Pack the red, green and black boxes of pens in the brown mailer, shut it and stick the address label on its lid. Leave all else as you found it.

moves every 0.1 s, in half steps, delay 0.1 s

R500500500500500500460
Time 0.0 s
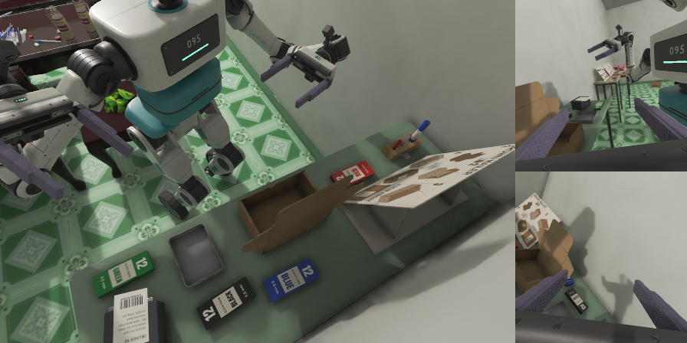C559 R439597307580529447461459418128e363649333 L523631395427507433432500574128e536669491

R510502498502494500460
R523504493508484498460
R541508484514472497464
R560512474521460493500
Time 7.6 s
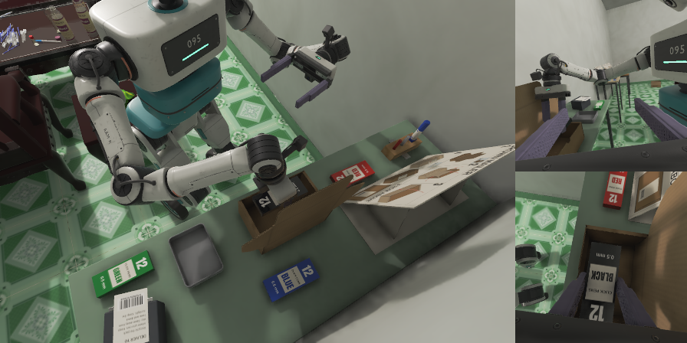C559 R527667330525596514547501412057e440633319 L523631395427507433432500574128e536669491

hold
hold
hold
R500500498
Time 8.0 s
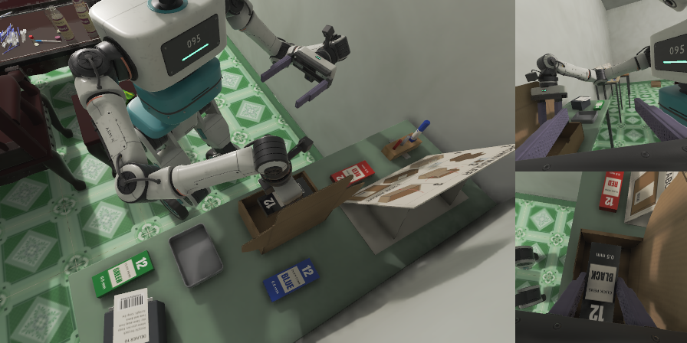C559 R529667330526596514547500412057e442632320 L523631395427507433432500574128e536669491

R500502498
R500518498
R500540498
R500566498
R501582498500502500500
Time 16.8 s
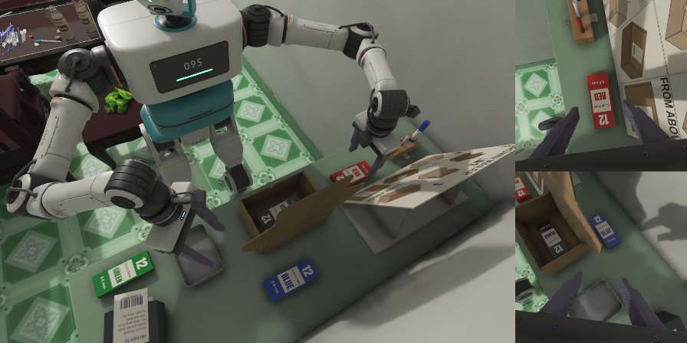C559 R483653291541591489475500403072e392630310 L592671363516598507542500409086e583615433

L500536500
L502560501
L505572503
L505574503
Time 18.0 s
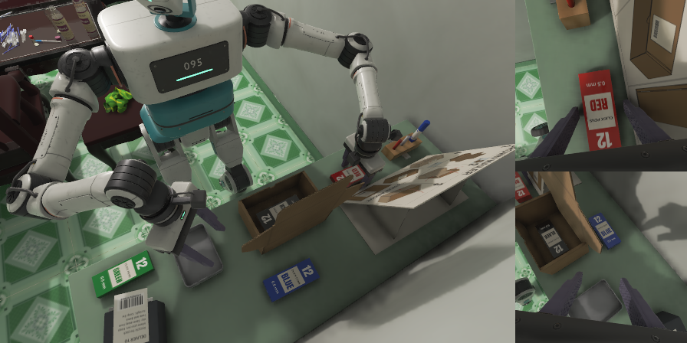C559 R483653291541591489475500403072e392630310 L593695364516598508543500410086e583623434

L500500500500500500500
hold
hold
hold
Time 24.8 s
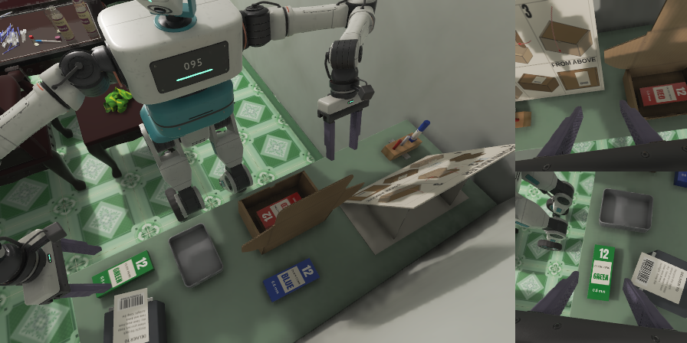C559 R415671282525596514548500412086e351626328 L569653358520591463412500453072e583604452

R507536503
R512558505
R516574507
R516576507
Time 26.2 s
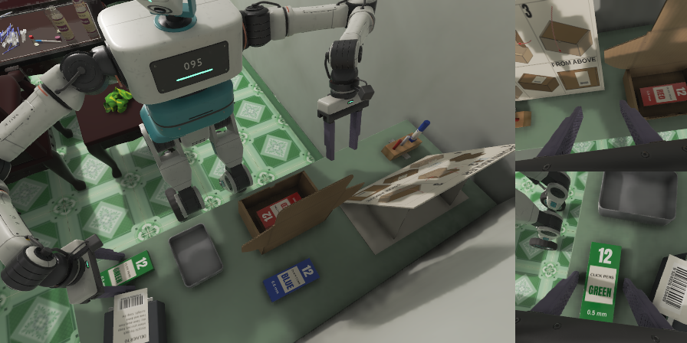C559 R420695284526596514549500413086e351632330 L569653358520591463412500453072e583604452

hold
hold
hold
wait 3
R502480500
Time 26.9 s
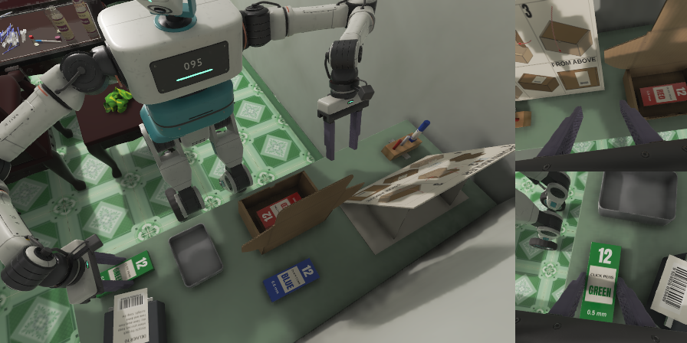C559 R420695284526596514549500413057e351632330 L569653358520591463412500453072e583604452

R507458503
R527440510
R550434521
R575442530
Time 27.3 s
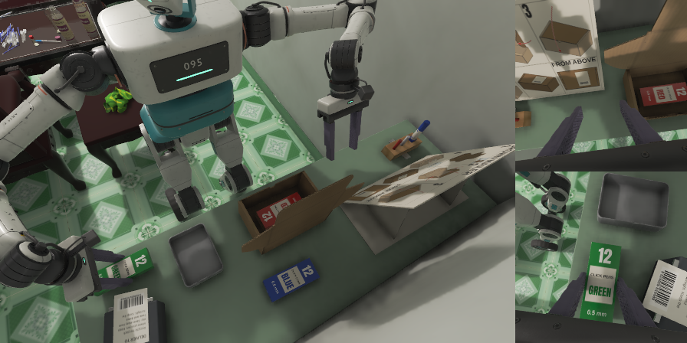C559 R424685286526596514548500413057e353631327 L569653358520591463412500453072e583604452

R591456538
R596466541
R598470543
R600474542500502500500
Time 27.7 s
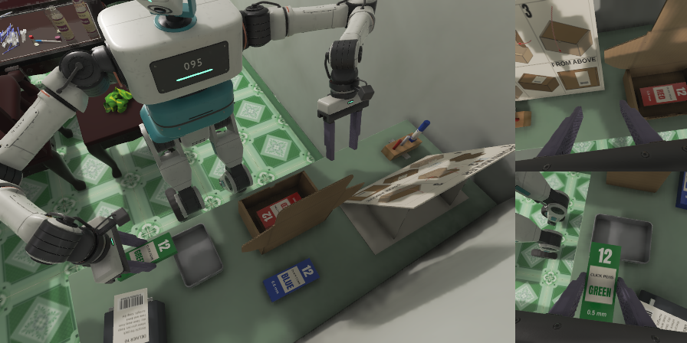C559 R440677293525596514549500413057e362633322 L569653358520591463412500453072e583604452

R599478545
R599480545
R599482545
R601484544
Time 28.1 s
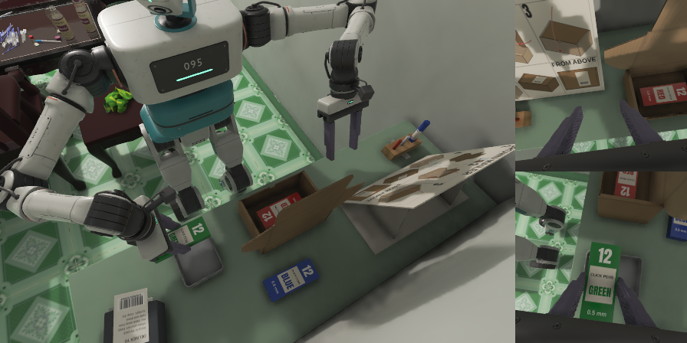C559 R465671304525596513548500412057e384636313 L569653358520591463412500453072e583604452

R601486546e584486482
R599486546e583480487
R599484545
R602488542
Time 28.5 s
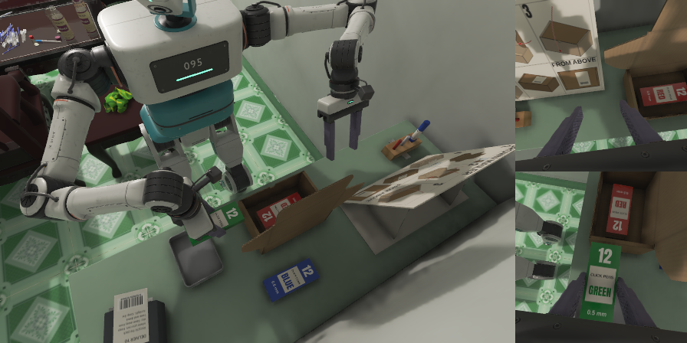C559 R484669312525596514548500412057e399634311 L569653358520591463412500453072e583604452

R604492539
R602494540
R601496538500502498500
R599500536
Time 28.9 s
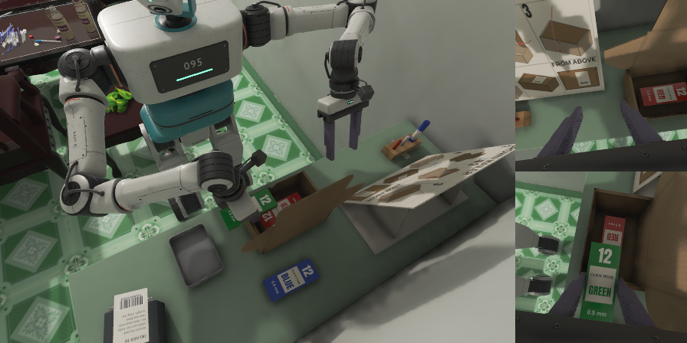C559 R509667322525596514548500412057e425630314 L569653358520591463412500453072e583604452

R593502529
R573504522
R548502513
R524502505
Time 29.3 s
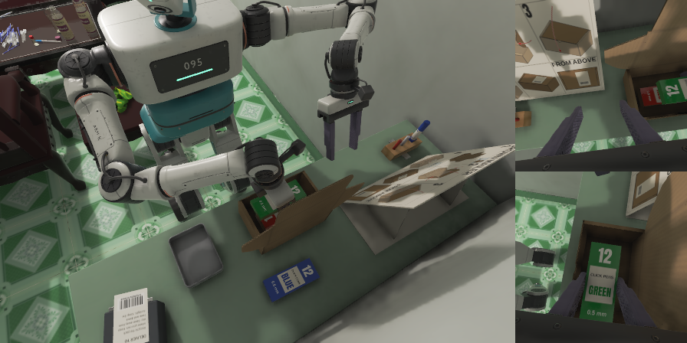C559 R526667328525596514547501412057e438627318 L569653358520591463412500453072e583604452

hold
R500500500
hold
R500502500
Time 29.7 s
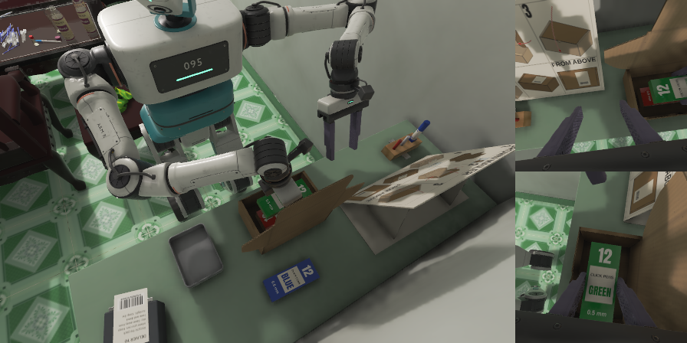C559 R529667329525596514547500412057e440626320 L569653358520591463412500453072e583604452

R500518500
R500538502
R500558502500502500500
R500568500
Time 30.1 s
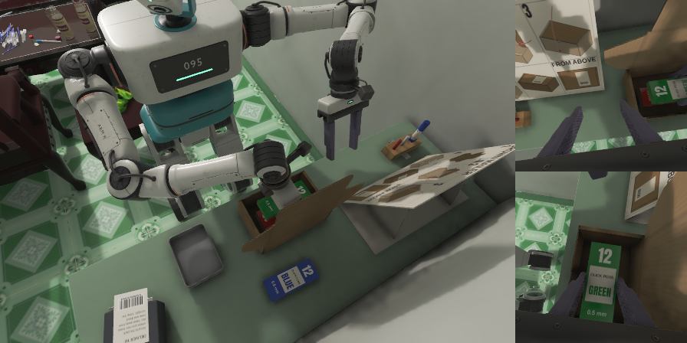C559 R529673329526596514547500412057e439630320 L569653358520591463412500453072e583604452

R500560500
R500544500500500500515
R500522500
hold
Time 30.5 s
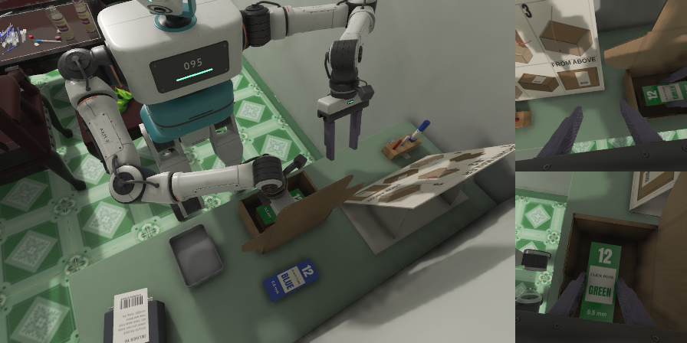C559 R529684329526596513546500411057e438635321 L569653358520591463412500453072e583604452

hold
hold
hold
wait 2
R500480500 L500494490504512499460
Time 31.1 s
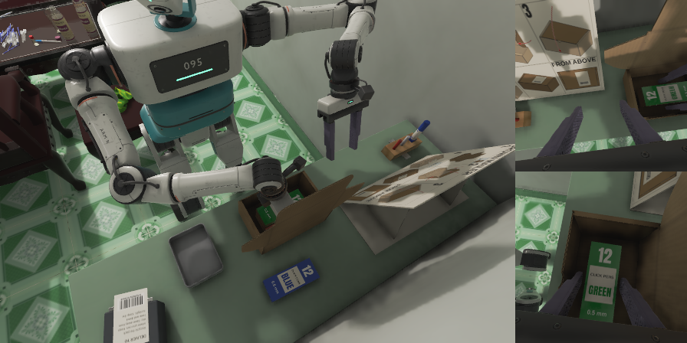C559 R529685329526596513546500411072e438635321 L569653358520591463412500453072e583604452

R498456500 L501486477508524498460
R492430500e503474493 L502476467510540498460
R479414499500500500460 L505472460514552497500
R446424498497500505460 L506470457515558494468
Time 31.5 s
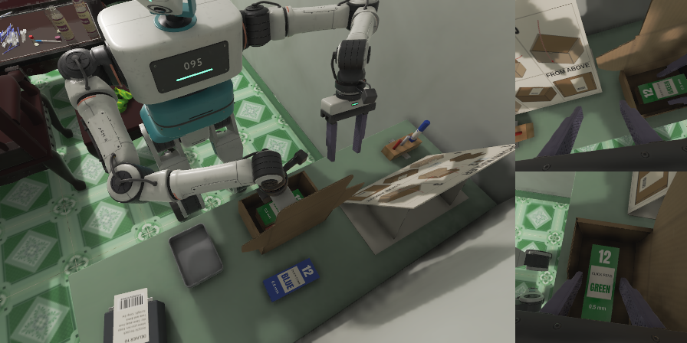C559 R528676329526596513546500411072e438632320 L569650354515592464405503469062e583603448

R416440493496500509460 L504472458515560494500
R412444476496500509500e446466470 L505478462515562494500
R422440457496500511474e444436470 L506482464515562494500
R437434441496500511500e458416477 L509484467515562494500
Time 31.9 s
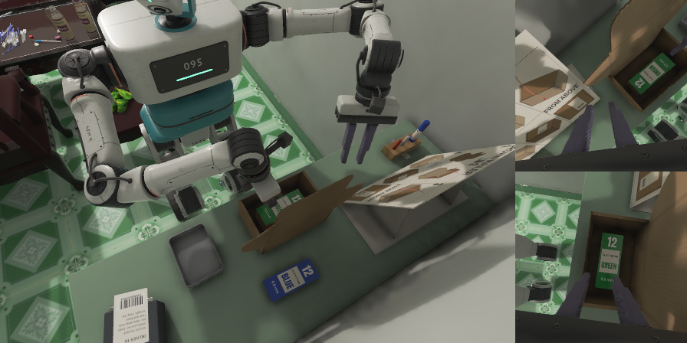C559 R511659326521597510546499411032e426621312 L571644344502596473402507520030e582598432

R451428431496500511500 L507486468515562494500
R462428425496500511500e481406498 L508488465515562494500
R469434421496498511500e485402506 L508490463515562494500
R485448411495500512500e516424517 L508490463515558494500
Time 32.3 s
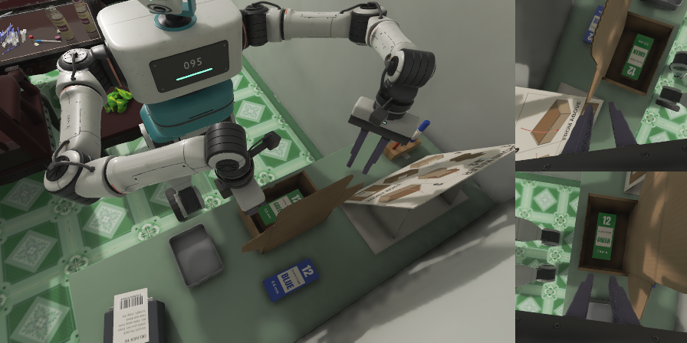C559 R502646313514599508546500411030e422607311 L572641338496599484419506558030e578596421

R501472409493500512500e547452524 L506492464513554495500
R514490427492500510500 L505496470511544495500
R515500451494500508500 L506498480507530496500
R511504475 L504498491503514497500
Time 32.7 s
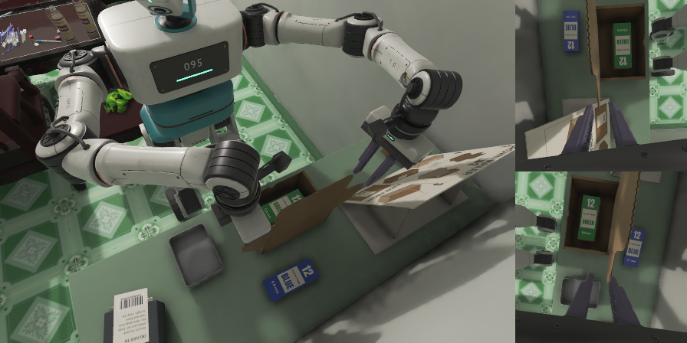C559 R501638294506600504546501411030e432594317 L573639330494600497450500587030e568593402

L501500498500504498500
hold
hold
R500516502 L500514500500498500500
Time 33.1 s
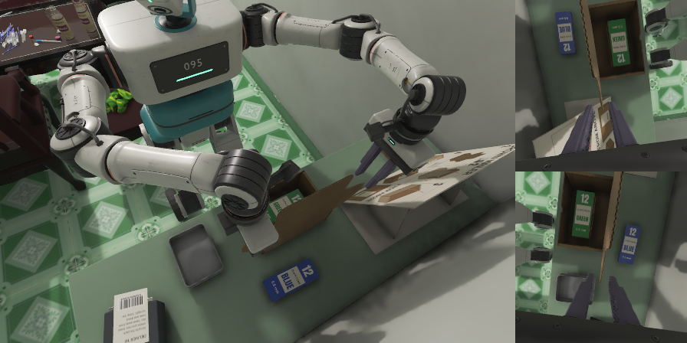C559 R502639292505600502546500411030e433594317 L573639329495600498453500589030e568593402

R502530501 L500528500500496500500
R502540501 L498540500
R502544501 L498544500
R502540500500502500500 L498540500
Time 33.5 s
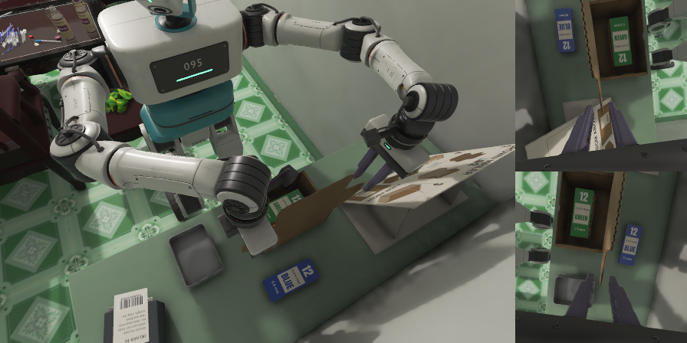C559 R503644292505600502546500411030e432597316 L573644329495600498452500588030e569595403

R502532500 L500530498
R502518500 L500516498
L500506500
hold
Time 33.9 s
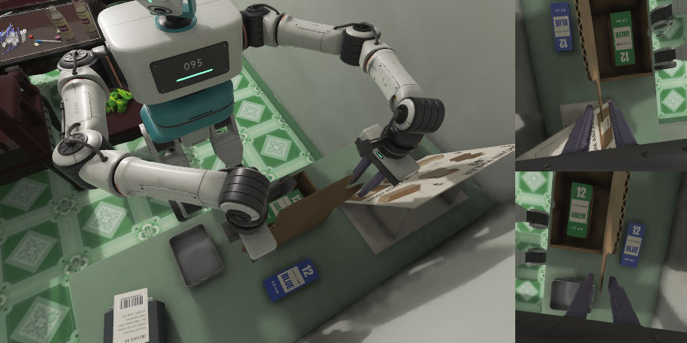C559 R503651292505600502546500411030e431601315 L573651329495600498452500588030e571599404

R500498502500500500470 L500500500500500500470
hold
R500500500
hold
hold
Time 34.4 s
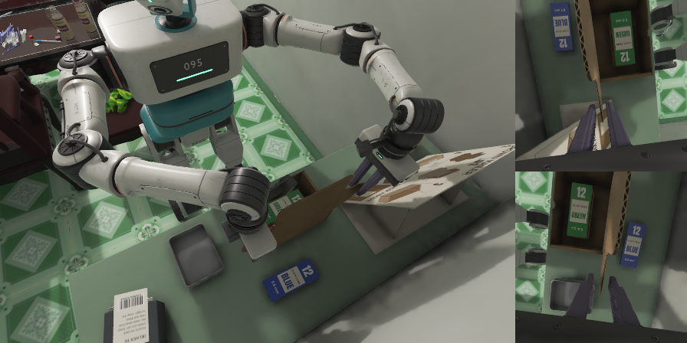C559 R503651292505600502546500411029e431601315 L573651329495600498452500588009e571599404

hold
hold
hold
R497500507500510500500 L497500505500488500500
R496500511500522500500 L494500508500476500500
